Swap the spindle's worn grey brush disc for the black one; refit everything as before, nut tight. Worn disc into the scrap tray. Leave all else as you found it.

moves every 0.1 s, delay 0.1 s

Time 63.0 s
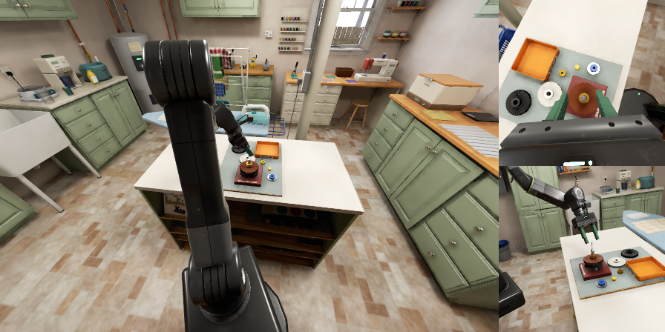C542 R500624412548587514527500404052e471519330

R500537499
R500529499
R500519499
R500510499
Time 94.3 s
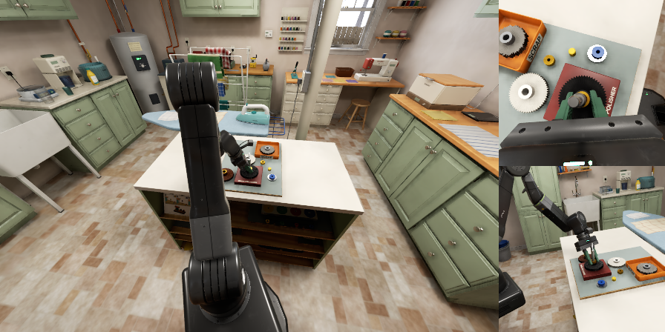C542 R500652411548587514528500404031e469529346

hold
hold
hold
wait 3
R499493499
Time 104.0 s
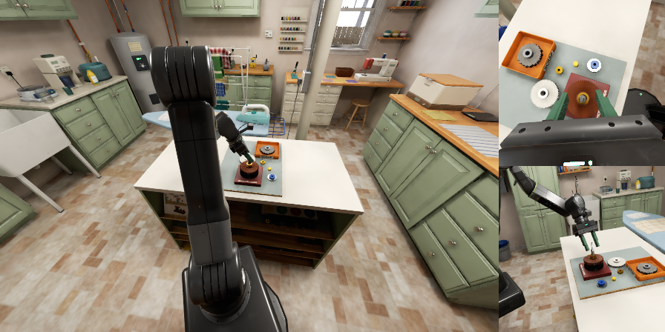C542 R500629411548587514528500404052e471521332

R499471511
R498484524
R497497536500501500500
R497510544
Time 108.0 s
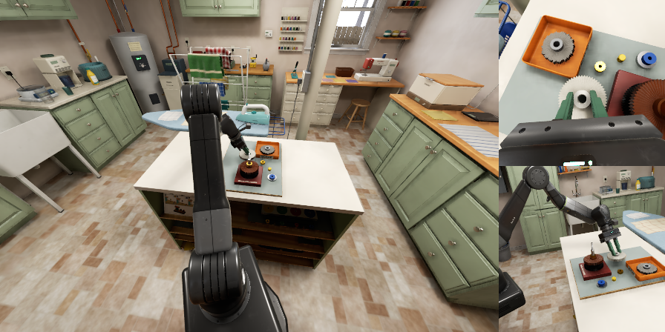C542 R497646444548587513527500404030e467543361

R500449487
R501452481
R502455473
R502461466
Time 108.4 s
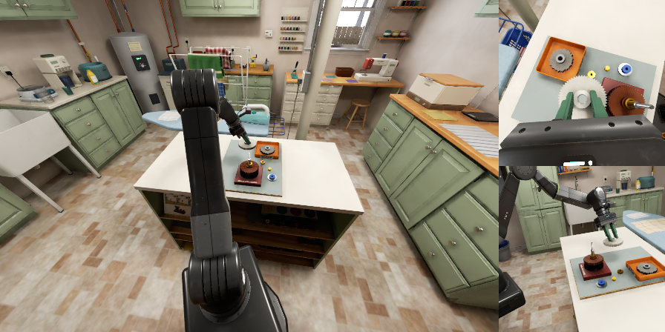C542 R498625439548587513527500404030e468532349

R503469459500500500500
R503479456
R503488456
R502499463
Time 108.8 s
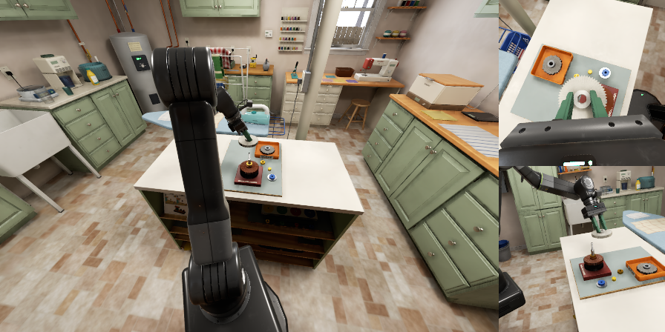C542 R499611423548587514527501404030e471521332

R502509475
R501513487
R501512494
R500508498
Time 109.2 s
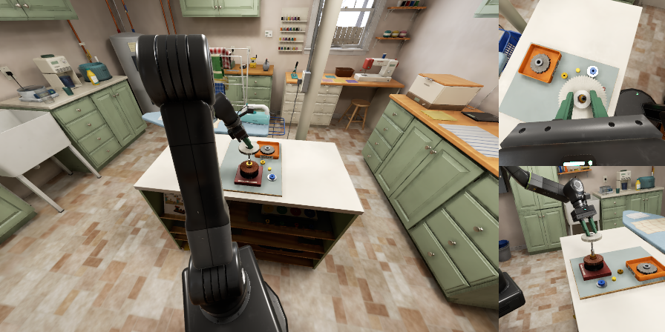C542 R500613412548587514527500404030e472517324

R500504499
R500501499500499500500
hold
hold
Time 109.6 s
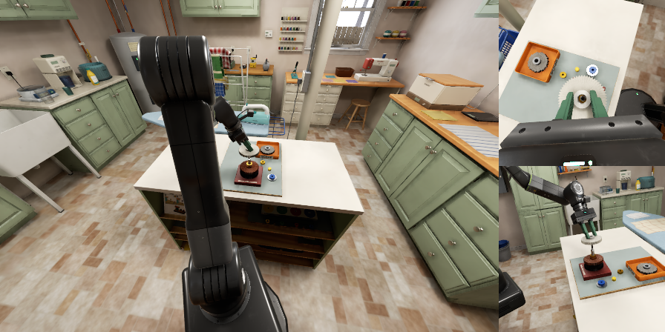C542 R500616411548587513527500404030e472517325

R500506499
R500513499
R500522499
R500528499
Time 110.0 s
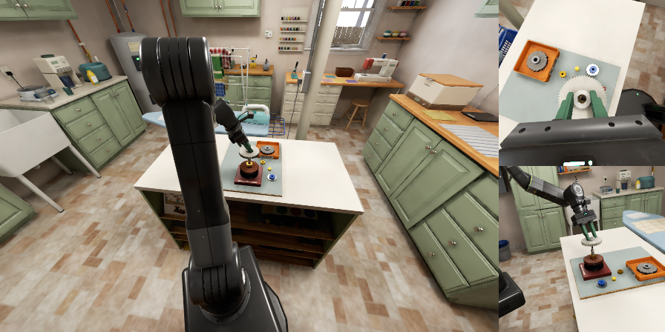C542 R500619411548587513528500404030e471518327

R500530499
R500527499
R500519499
R500511498
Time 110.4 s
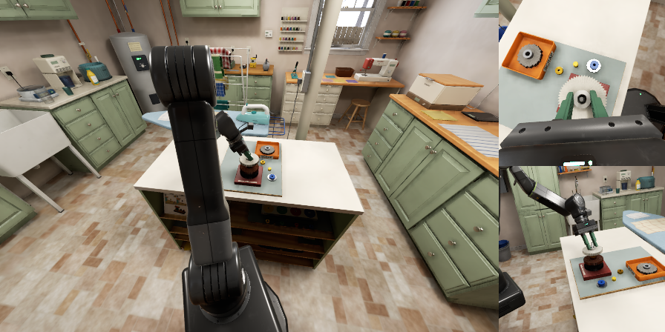C542 R500632411548587514528500404030e470522334

R500505499
R500502499500500500522
hold
hold
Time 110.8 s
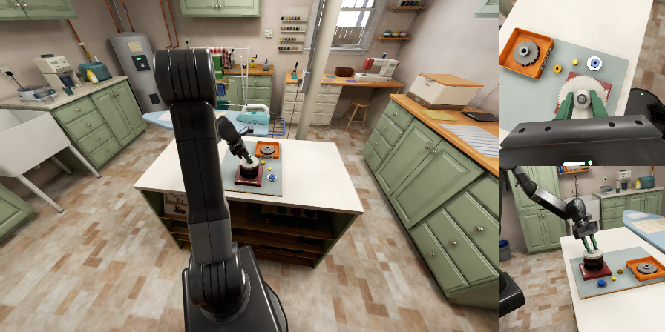C542 R500635411548587514528500404030e470523336

hold
hold
hold
R500492499
R500484499
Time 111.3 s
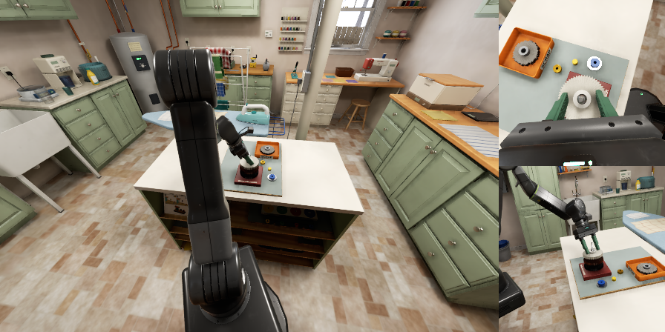C542 R500635411548587513528500404052e470523336

R499473498
R500465498
R504465498500500502500
R510471498499500505503
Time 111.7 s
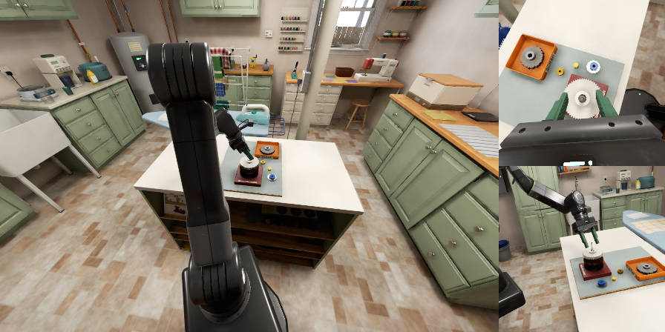C542 R500625411548587514528500404052e471519330

R520484497498500507500
R530497496498501508505
R539510495497501510500
R544520494496500512503
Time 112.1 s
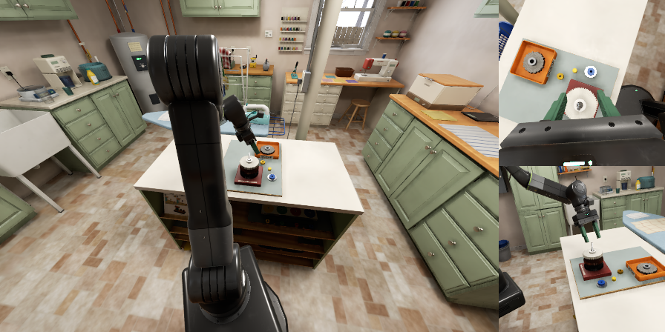C542 R508617410539591511527500404057e476517325

R541532494496500513500
R532542495497500514503
R522549496497500514500
R514551497496501513500
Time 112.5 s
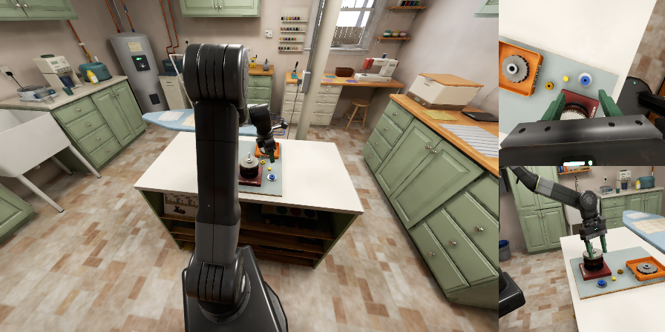C542 R525631408520598506527500404063e486521334

R507546498497501511500
R502538498498500508500
R500526498499500505500
R499516498499500503503
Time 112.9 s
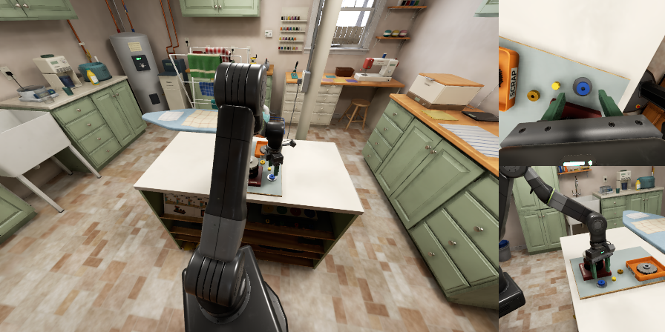C542 R529651407503600501526500404063e495531346

R500508498
R500503499
hold
hold
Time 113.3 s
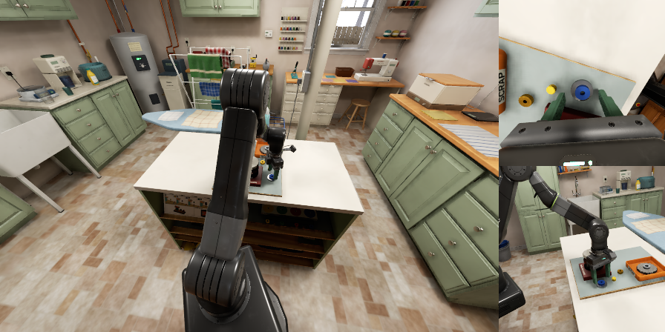C542 R529656407500600500526500404063e496533349

hold
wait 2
R499504498
R498508498
R498512499
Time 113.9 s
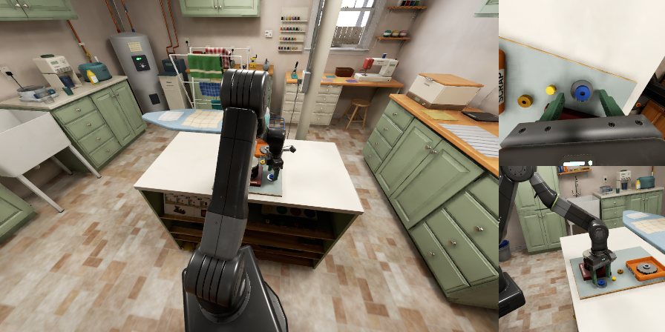C542 R529658407500600500526500404066e497533350

R499513499
R500510499
R500506498
R499503499
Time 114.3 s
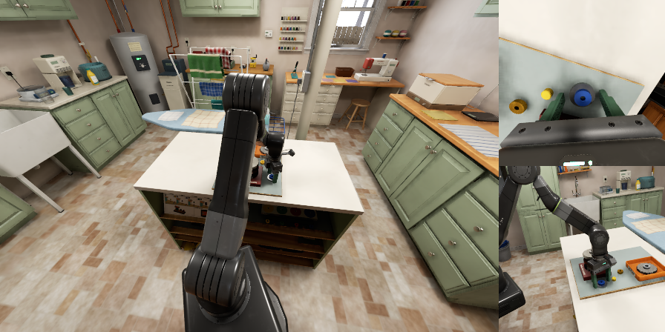C542 R529663407500600500526500404066e497536352

R499501499
hold
hold
R500499499500500501460
R500499499500500501460
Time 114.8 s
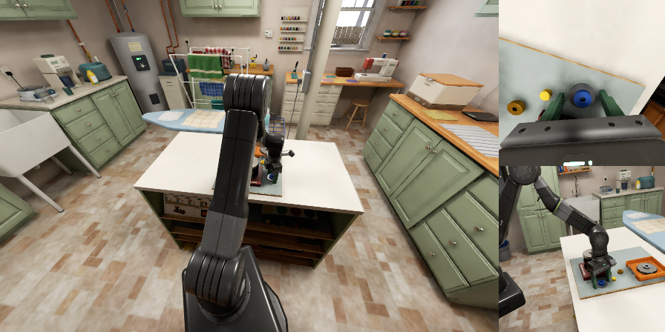C542 R529664407500600500526500404066e497537353

R500499499501500500460
hold
R499499499500500500460
R499499499500500500490
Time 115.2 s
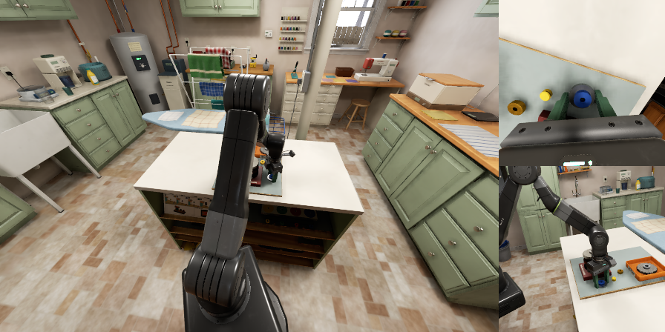C542 R529664407500600500526501404048e498536353

R499496499500500500490
R499490499500500500490
R500480499
R499470498
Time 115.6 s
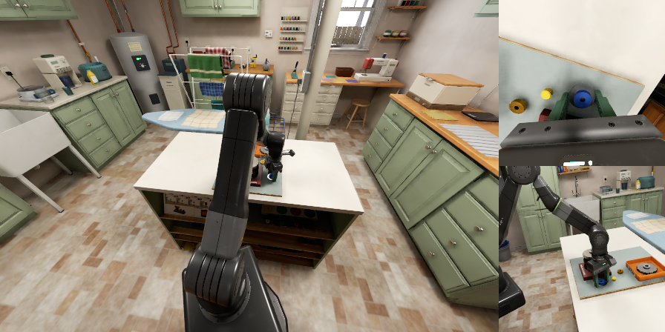C542 R529662407500600500526500404048e497536352

R498460499
R496452499
R493449500
R489450500
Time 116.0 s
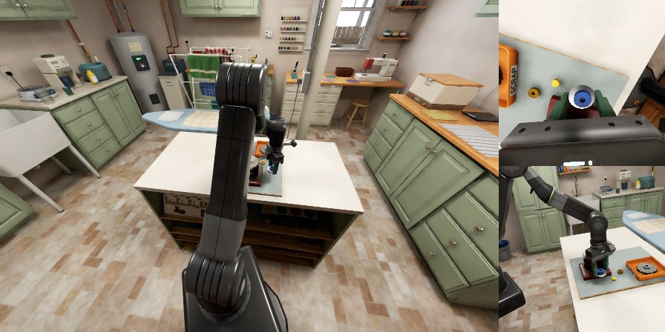C542 R528646407500600500526500404048e495528343

R483452500
R477454501500499500500
R469460502
R462468503
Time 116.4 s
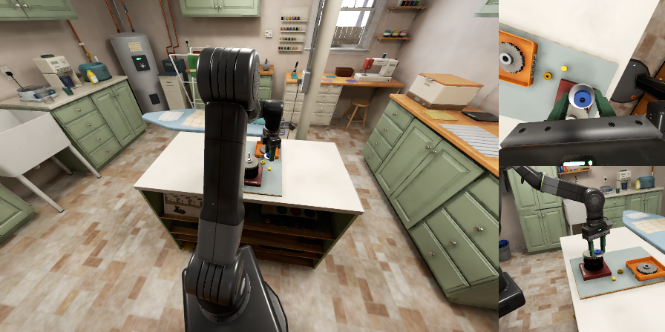C542 R521625408500600500527500404048e489521333

R458478503
R459488504
R467499503
R479509501
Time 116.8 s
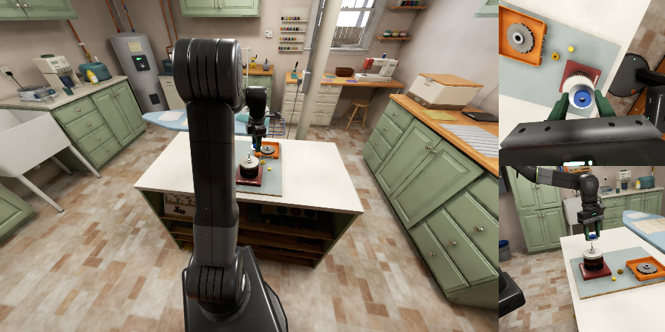C542 R505615410500600500527500404048e482518328

R489513500
R495512500
R498507499
R500503499
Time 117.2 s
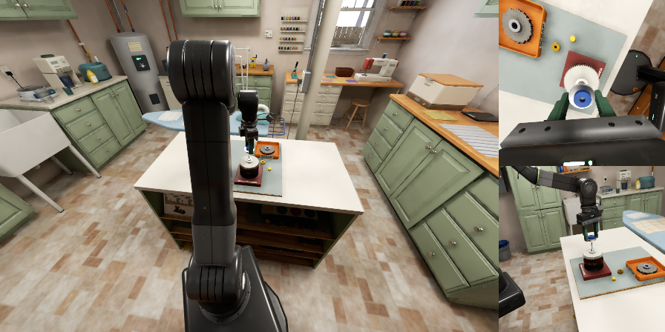C542 R498619411500600500527500404048e480519330

R500501498
hold
hold
R500499499
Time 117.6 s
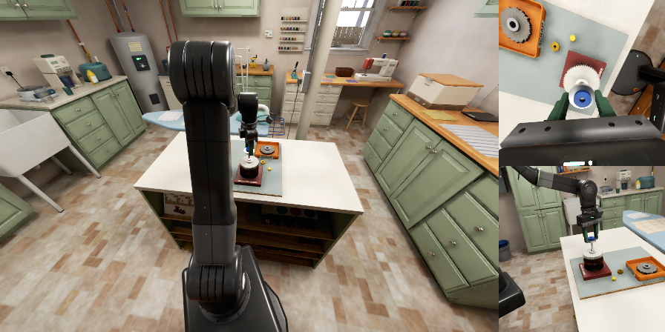C542 R498621411500600500527500404048e480519330

hold
R500502499
R499507500
R499512500
R499516499
R500518499
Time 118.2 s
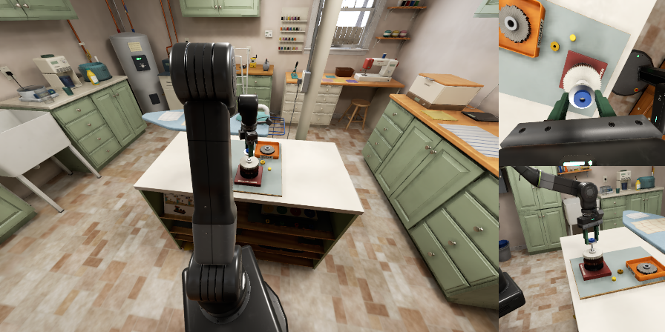C542 R498624411500600500527500404048e480520332

R500518499
R500515499
R499511499
R499506499
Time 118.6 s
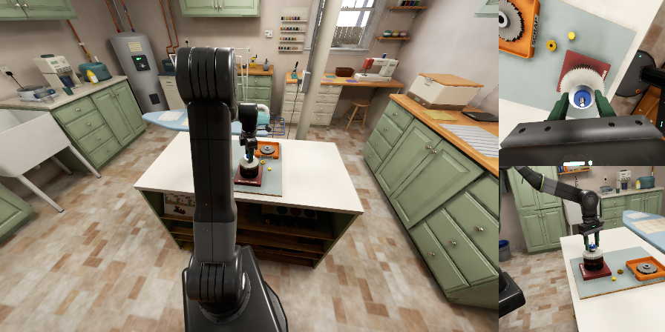C542 R498632411500600500527500404048e480522335

R500503498
R500502499500500500518
hold
hold
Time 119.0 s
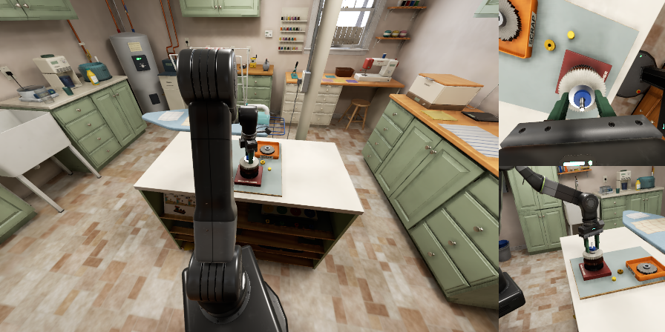C542 R498634411500600500527500404048e480523337

hold
hold
hold
R500493498
R500485498
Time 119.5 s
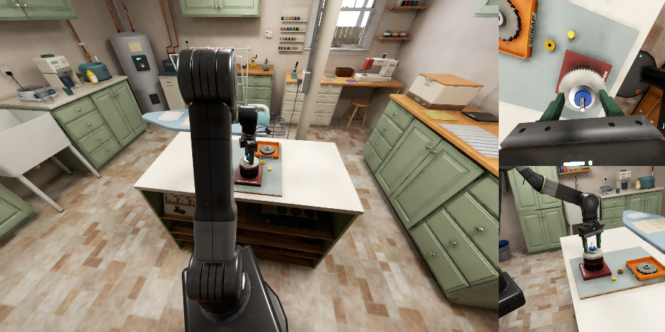C542 R498634411500600500527500404066e480523337

R500473499
R500466500500499500497
R503469504500497500500
R509478510500495500500
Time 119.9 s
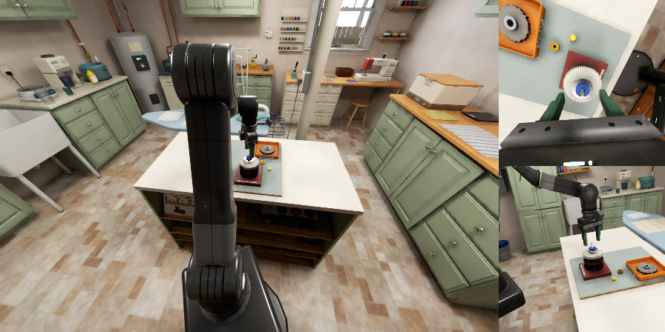C542 R499622411500600500528500404066e480520332

R517490521500494500500
R523501529500493500500
R527513534500491500493
R527523535501489500488
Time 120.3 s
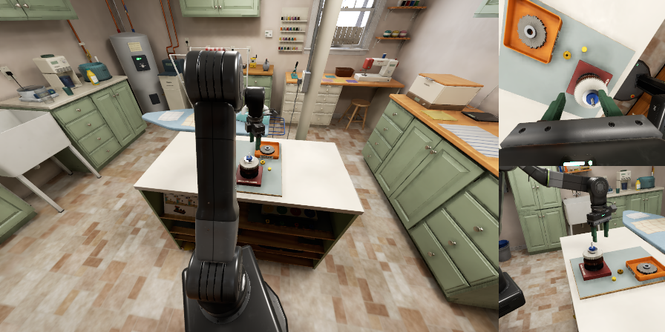C542 R507619422500600500538500408056e483523338

R524533531501488500500
R519541524501488500496
R513547517501489499500
R509549511501490499500
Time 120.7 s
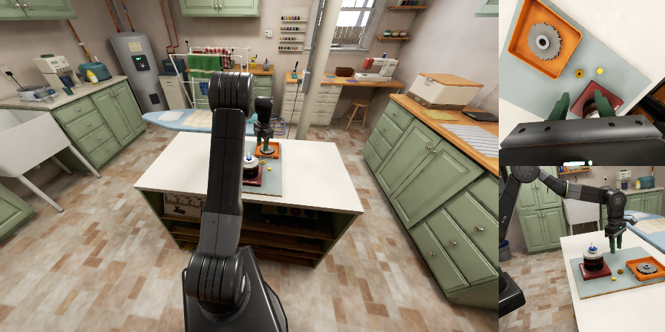C542 R516635434499600500554500416047e488535353

R504544505500491500500
R502536502500493500497
R500525500501496500500
R499515499501498500500
